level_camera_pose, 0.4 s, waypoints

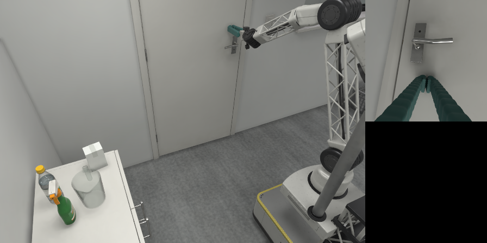R 353 642 1900, -15 17 97, -99 0 -15, 0. Camera 1789, -2 63 78, 100 3 0
R588661725485517597401500485000

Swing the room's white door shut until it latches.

R587660727485518597401500485000
